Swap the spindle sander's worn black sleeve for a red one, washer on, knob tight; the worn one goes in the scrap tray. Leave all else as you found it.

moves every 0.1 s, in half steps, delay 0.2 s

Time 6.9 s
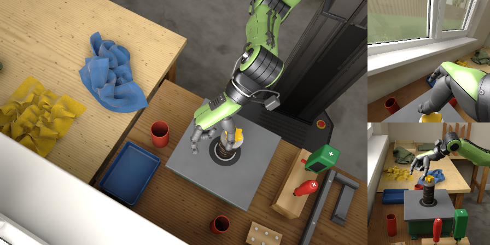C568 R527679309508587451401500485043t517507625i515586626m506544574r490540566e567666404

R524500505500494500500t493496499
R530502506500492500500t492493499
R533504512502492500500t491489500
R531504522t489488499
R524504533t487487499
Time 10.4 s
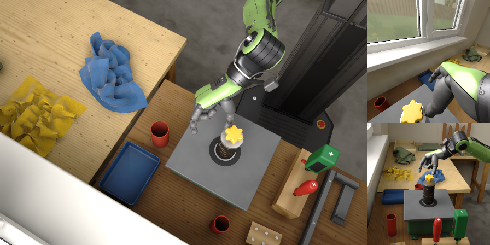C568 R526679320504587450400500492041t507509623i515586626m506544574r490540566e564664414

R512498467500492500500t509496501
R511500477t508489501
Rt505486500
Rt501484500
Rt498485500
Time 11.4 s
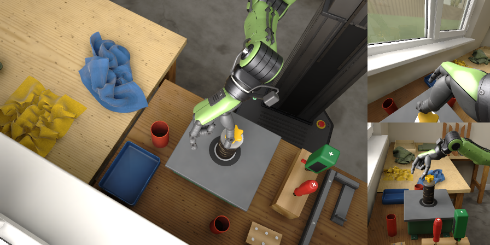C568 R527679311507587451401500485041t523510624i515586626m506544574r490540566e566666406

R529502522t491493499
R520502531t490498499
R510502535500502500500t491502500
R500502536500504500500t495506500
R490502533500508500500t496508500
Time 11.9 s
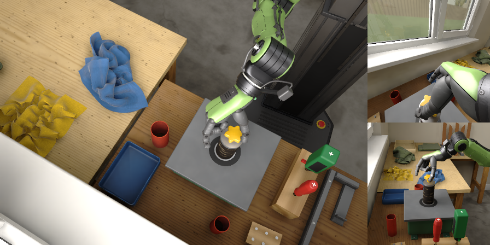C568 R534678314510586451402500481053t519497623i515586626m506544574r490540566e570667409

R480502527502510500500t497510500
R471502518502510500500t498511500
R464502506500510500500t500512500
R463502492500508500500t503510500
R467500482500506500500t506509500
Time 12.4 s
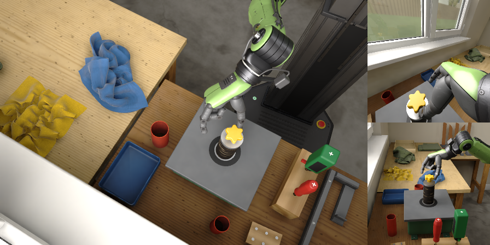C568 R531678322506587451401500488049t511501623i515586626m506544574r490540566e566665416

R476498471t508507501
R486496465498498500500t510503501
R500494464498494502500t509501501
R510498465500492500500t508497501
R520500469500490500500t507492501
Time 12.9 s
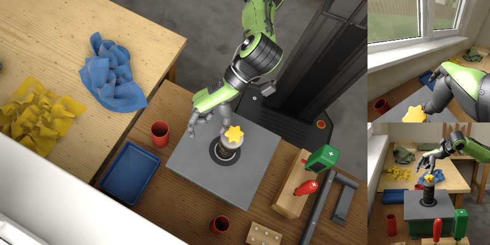C568 R525679317504587450400500491036t510515623i515586626m506544574r490540566e564664411

R527500476500490500500t503488501
R532500492500490502500t499485500
R533498508500492502500t497486500
R527500522500494500500t495487499
R522502529t493489499
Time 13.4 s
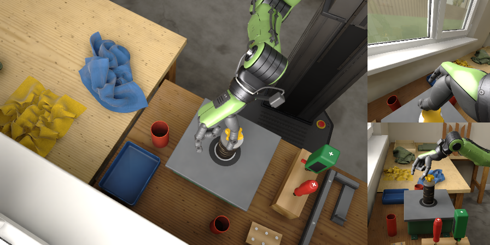C568 R530679310509586451402500483036t522515624i515586626m506544574r490540566e568667405

R514502535502500500500t491493499
R504502538500504500500
R492502537500506500500t493503500
R482502533500508500500t495506500
R473502524500510500500t496509500
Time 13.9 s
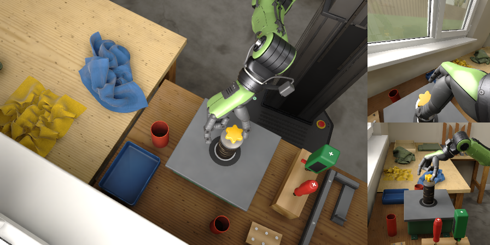C568 R534678316509587451402500482052t519498623i515586626m506544574r490540566e569667412

R467502512500512500500t497511500
R464502496500510500500t500511500
R465500484500508500500t503510500
R472500474500504500500t506509501
R482496467500500500500t509506501
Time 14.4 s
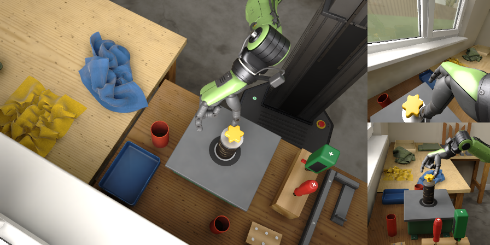C568 R529678322505586450400500491046t509504623i515586626m506544574r490540566e565664417

R496496464500496500500t510503501
R506496464500492500500t509500501
R516498467500490500500t508494501
R523500475500490500500t504489501
R529500486500490500500t501486500
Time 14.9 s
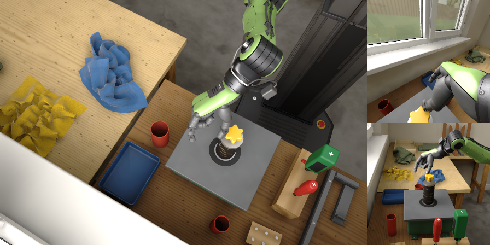C568 R525678315506587450401500489030t514520624i515586626m506544574r490540566e565665408

R532500500500490502500t498485500
R533500514500492502500t496487499
R527500524500494500500t494490499
R520502533500498500500t493495499
R514502535500500500500t494499500
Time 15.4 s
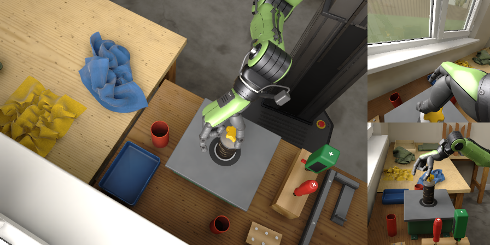C568 R533678311510587451402500481044t522506624i515586626m506544574r490540566e569667406

R518500527t496503500
R523498515500496500500t498505501
R524498505500494500500t499505501
R518500501t500504501
R510500501500498500500
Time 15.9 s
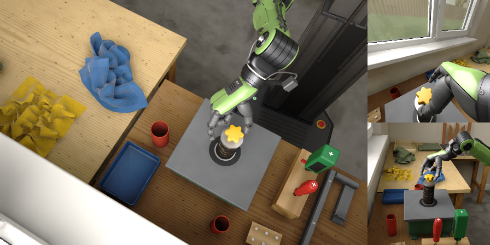C568 R537678318510587451402500480047t515503624i515586626m506544574r490540566e571667413

hold
hold
hold
Rt500502500i500497500
Rt500510500i500489500
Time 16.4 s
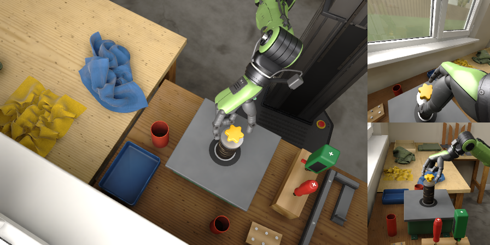C568 R540678318511587451403500478044t515507625i515586626m506544574r490540566e572668414

Rt500510500
Rt500510500i500489500
Rt500509500i500488500
Rt500509500i500494500
Rt500510500i500493500
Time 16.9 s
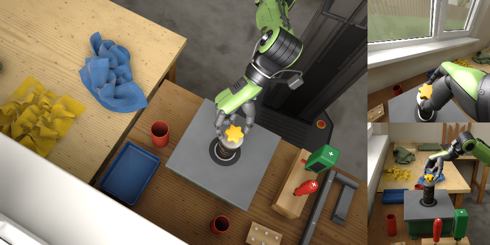C568 R540678318511587451403500478029t515516625i515576626m506544574r490540566e572668414

Rt501503499i501494498m500500499r500500499
Rt501507498i502487497m500500497r500500497
R500502498t501512496i502483495
R500498498i502486496m500500497r500500497
R502488500t502516497i502485496m500500497r500500497
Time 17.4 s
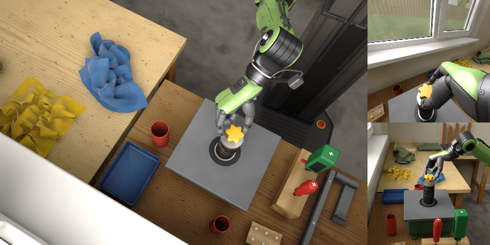C568 R540678318511587451403500478023t515519625i515570626m506544573r490540565e572668414

R500476502500502500500m500500497
R492472508500508500500m500500497r500500497
R481476519500512500500t501515497m500500497r500501497
R468490532500518500500
R458506543500520500500m500500497r500501497
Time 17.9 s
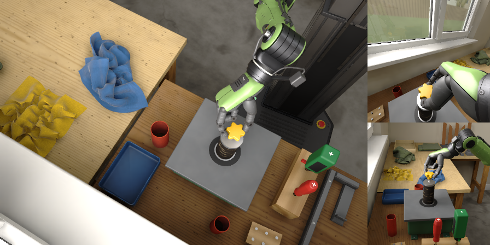C568 R539674319510587451402500480022t515519624i515569625m506544568r490540561e571667413

R457534545500518500500
R458560541500510500500
R468582532500500500500m500501498r500501499
R475592523500494500500
R485596515500488500500
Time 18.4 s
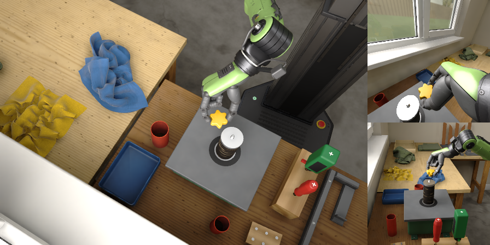C568 R529679328503587450400500494022t515519624i515569625m506544565r490541557e563662424

R490588509500486500500
R496572502500488500500
R498554500500492500500
R500534500
R500520500500498500500
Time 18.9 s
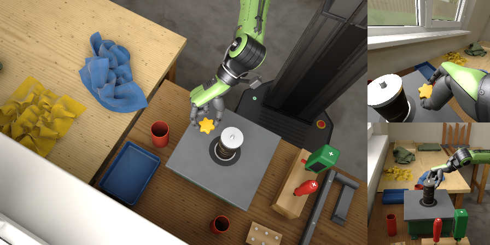C568 R526702332508587451401500485023t515519624i515569625m506545563r490542556e567662432

hold
R500502500
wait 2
R500498500t501508499i501493499
R500496500t499500500i500499500
R500494500t500498500i500501500
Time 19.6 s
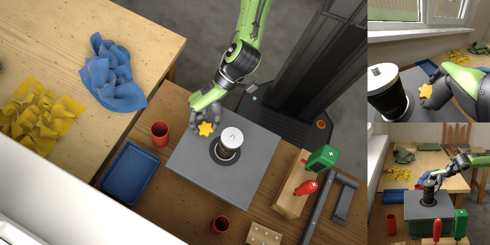C568 R526707332509587451401500483023t515519624i515569625m506545563r490542556e568663431

R502492500t500497500i500502500
R502484500500502500500t500497500i500504500
R500472500500504500500t500493500i500510500m500499503r500499502
R500450500500508500500t500486500i500517500m500500506r500499505
R502430498500510500500t500489500i500515500m500500506r500499505
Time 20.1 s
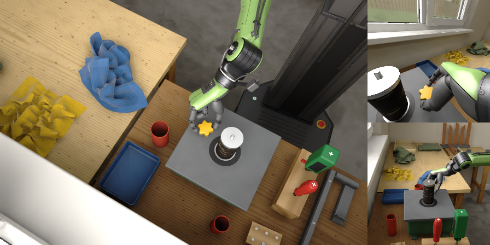C568 R526705332508587451401500484028t515515624i515573626m506545563r490542556e568662432

R508414494500514500500m500500506r500499506
R513406489500514500500m500499505r500499505
R521408481m500499504r500499504
R528420472m500500503
R536446464502492500500r500500501
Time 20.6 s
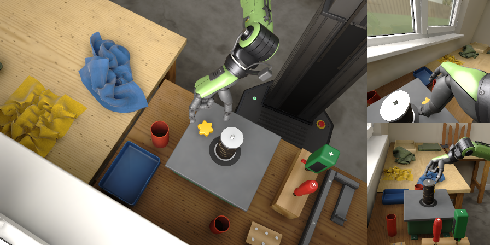C568 R527684331503586450400500494048t515503624i515589626m506544572r490540564e563661429

R540474460502484500500
R542502459500478500500
R540522462500478500500
R530532472500482500500
R517534483498488500500
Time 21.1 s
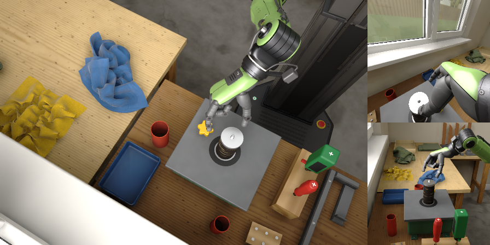C568 R537676321508587451401500483048t515503624i515589626m506544574r490540566e568666417

R508534494
R502530498500496500500
R500520500
hold
hold
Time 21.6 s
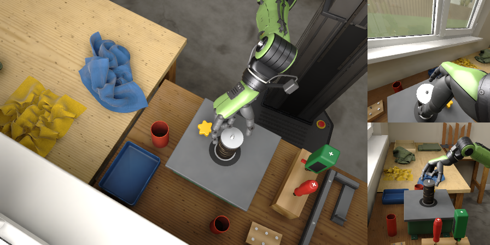C568 R540684318512587452403500475048t515503624i515589626m506544574r490540566e574668416

hold
Rt500509500i500492500
Rt500512500i500489500
Rt500512500i500489500
Rt500501500i500499500
Rt500504500i500496500m500500499r500500499
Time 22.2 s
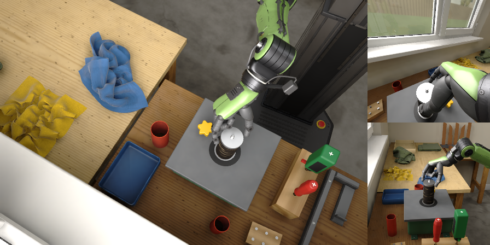C568 R540685318513587452403500475039t515510624i515583626m506544574r490540566e574668416

Rt501510499i501491499m500500497r500500497
Rt501512499i501488499
Rm500500497r500500497
R502492500t501514498i501486498m500500497r500500497
R502480500500502500500t501515498m500500497
R502468500500504500500m500500497r500500497
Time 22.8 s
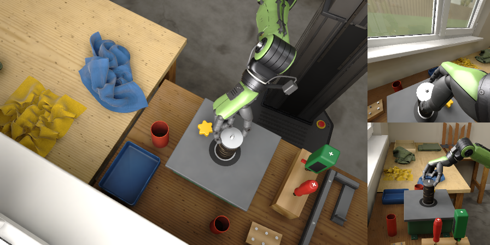C568 R540685318513587452403500475033t515514624i515578626m506544571r490540563e574668416

R502460502500504500500m500500497r500501497
R512454503
R531452508500498500500m500500497r500501498
R551458515500492500500
R567470520500484500500m500500497r500501498
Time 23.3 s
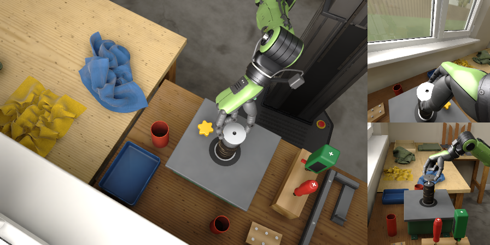C568 R541676318511587451403500477032t515514624i515578626m506544567r490541558e573668414

R571492522500480500500
R567518520500480500500
R559548517500480498500
R549574511500482498500
R539592510500484500500
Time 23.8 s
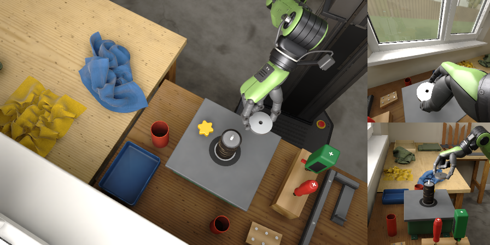C568 R556672323518587453407500465032t515514624i515578626m506544563r490542556e583671417

R528600506500488500500
R518600505500492500500
R510594503500494500500
R504582502
R502562500500498500500
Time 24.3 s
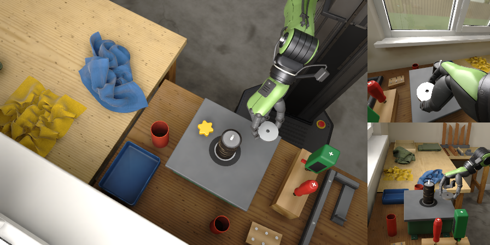C568 R565694326524587456412500453032t515514624i515578626m506544563r490542556e597671428

R500542500
R500526500
R500514500
hold
hold
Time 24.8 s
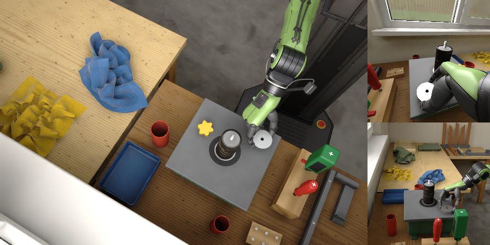C568 R566709326525587456413500451032t515514624i515578626m506544563r490542556e600670429

hold
Rt500510499i501489499m500501500r500501500
R498500500t500503500i500496500
R498488500t500499500i500501500m500499500r500499500
R498474500t500498500i500502500m500499500r500499500
R498450498500502500500t500497500i500503500
R498432498t500496500i500504500
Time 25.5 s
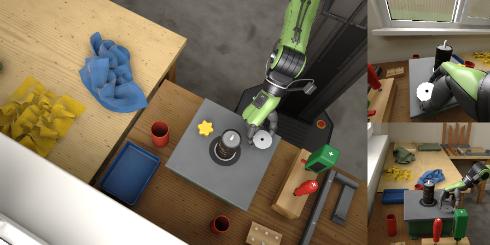C568 R566709326525587457413500451034t515514624i515579626m506545563r490543556e600670429

R492416496500504500500t500492500i500508500m500500505r500499504
R486406495500508500500m500500506r500498506
R473404492498512498500t500496500m500500506r500498506
R463408488498516498500m500500506r500499506
R449422485498520500500m500500505
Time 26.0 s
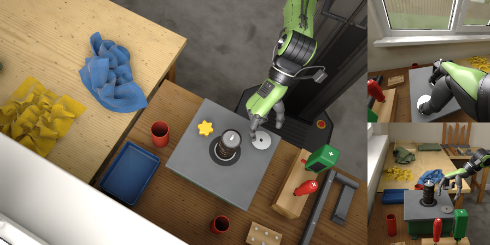C568 R564691325523587456411500454044t515506624i515587626m506543567r490541559e595671427

R439440482496522500500m500500504r500501503
R435468480496522498500
R435492482496520498500
R441522483498516500500
R451544487498508500500
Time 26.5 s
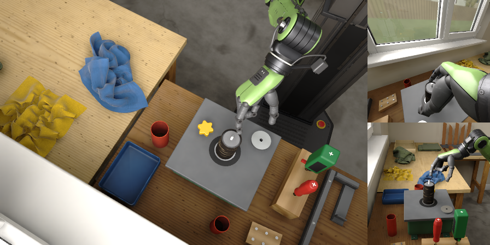C568 R551673321516585450404500470046t515505624i515589626m506543574r490540565e579670417

R469560492498502500500
R484564499498498500500
R494554500498496500500
R498538502500496500500
R500518500
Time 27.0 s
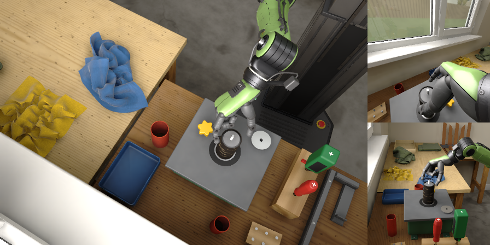C568 R540684318513584447403500477046t515505624i515589626m506543574r490541566e575668419

R500506500
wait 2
Rt500504500i500498500
Rt500512500i500490500
R500500500i500490500
Rt500511500i500490500
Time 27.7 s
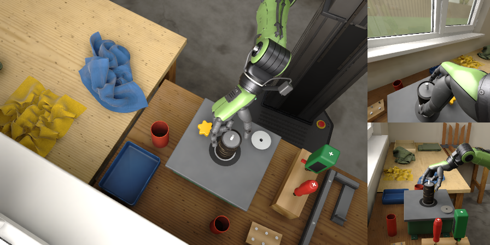C568 R540689318514584447403500475046t515506624i515588626m506543574r490541566e576668420

Rt500500499i500499500
Rt500506499i500494499m500500499r500500499
Rt501512498i501487498m500500497r500500497
Rt501516498i501484497
R500498500t502519497i502482497m500500497r500500497
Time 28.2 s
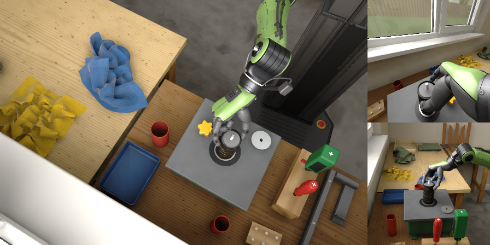C568 R540689318514584447403500475032t515514624i515580626m506543574r490541565e576668420

R500486500500502500500m500500497r500500497
R500468500m500500497
R502444500500506500500m500500497r500500497
R502424500500508500500
R502406498500510500500m500500497r500501497
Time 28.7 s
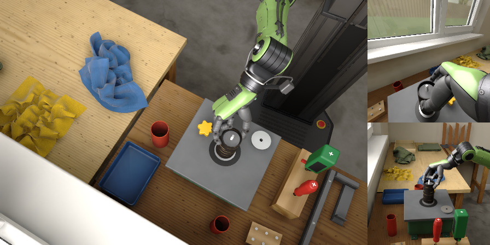C568 R540687318513584447403500476030t515516624i515578625m506543569r490541561e575668419

R502398498500510500500
R502402500500510500500
R498414500500510500500m500501498r500501498
R488436499500510500500
R476460495500510500500
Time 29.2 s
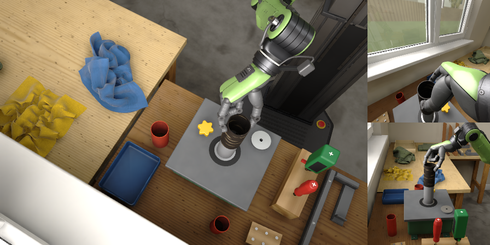C568 R540664318509584446401500484030t515516624i515578625m506543565r490542557e569667409

R453488491502514500500
R431510486500518500500
R415530485500520500500
R407544485500520500500m500501499r500501500
R407552485500516500500
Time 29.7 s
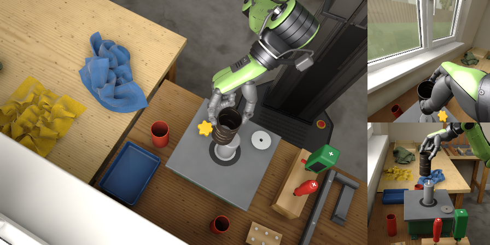C568 R531655316502584446400500496031t515516624i515578625m506544564r490542556e561663401

R409558485500514502500
R409560485498512502500
R411564485498510502500
R413566487500508500500
R415570489
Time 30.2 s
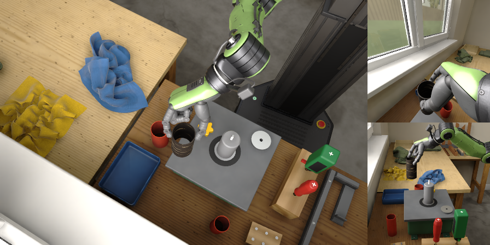C568 R507669312495584446401500510031t515516624i515578625m506545563r490543556e554659402

R417572487500502502500
R421574489
R425578490
R429582490
R441584491498498500500
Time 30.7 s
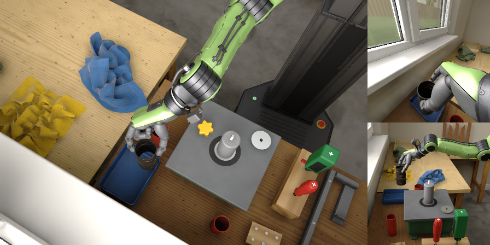C568 R486687309492584447401500514031t515516624i515578625m506545563r490543556e551656395

R458582494500494500500
R478578499500492502500
R490568503500492502500
R498552502
R500534502500496500500
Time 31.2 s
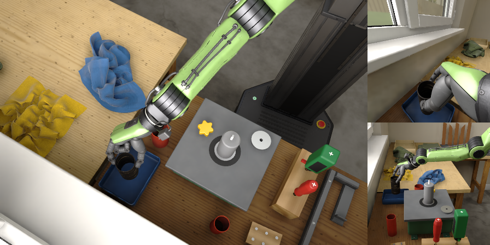C568 R473709307494584446401500511031t515516624i515578625m506545563r490543556e549651383

R500522500
R500514500
R500508500
hold
hold
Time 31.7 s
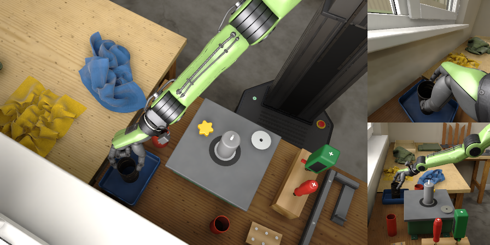C568 R472718307496584446400500507031t515516624i515578625m506545563r490543556e549648377

hold
hold
R500500502
R500502502
hold
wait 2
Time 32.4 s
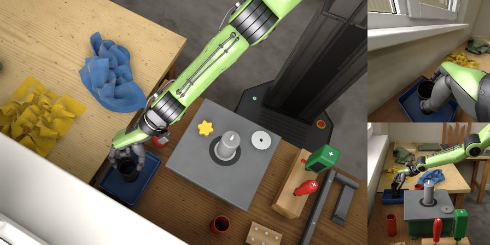C568 R472718307496584446400500507031t515516624i515578625m506545563r490543556e549648376

R500500500t500509499i500491499
R500496500t499500500i500499500
R500484500500502500500t500498500i500502500
R500470500t500497500i500503500
R502456504500504500500t500497500i500504500
R509450510500506500500t500493500i500507500m500499503r500499502
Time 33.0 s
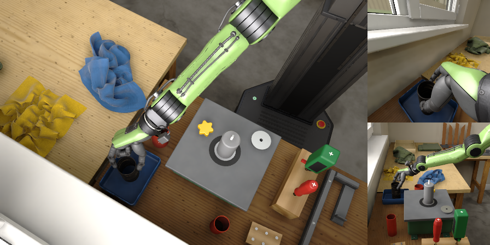C568 R472716307496584446400500508034t515514624i515580625m506545563r490543556e549649378

R524454529500506500500t500487500i500512500m500499506r500499505
R539466550500506500500r500499505
R552478569500506500500m500500506r500499505
R563488578500504500500i500502500m500499505r500499505
R565498580m500499505r500499504
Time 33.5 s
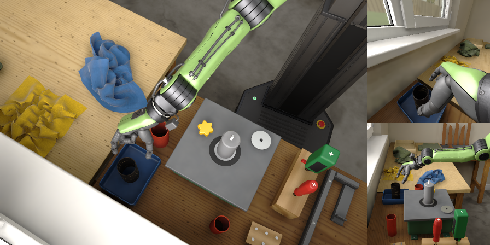C568 R478706315492584447401500514053t515501624i515593625m506544568r490542560e551655393

R561508575502498500500r500499503
R550518559502496500500r500499502
R536524540500494498500
R519528521500494500500
R508528506500494500500
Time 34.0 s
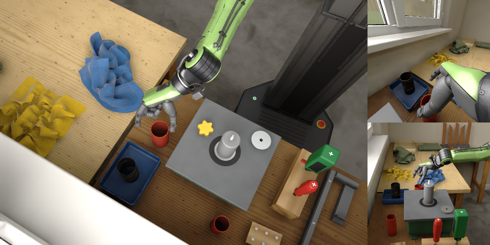C568 R492707334493585448401500513054t515500624i515594625m506543574r490540566e554658420

R502520500
hold
hold
hold
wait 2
R502498498
